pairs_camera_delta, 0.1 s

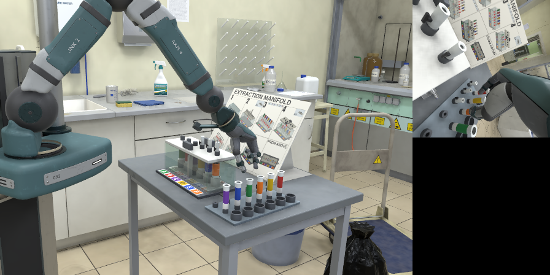R 126 84 1138, 21 98 -1, 73 -15 66, 22, tips 15 21 124, 15 73 125, 6 43 74. Base. Camera 464, 3 -97 -25

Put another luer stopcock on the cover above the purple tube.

position x=+0 y=+5 z=+2 grip=-6 thumb thumb_x=+0 thumb_y=+4 thumb_z=+0 index index_x=+0 index_y=-5 index_z=+0 middle middle_x=+0 middle_y=+0 middle_z=+0 | base forward=+0 left=+0 turn_left=+0.0
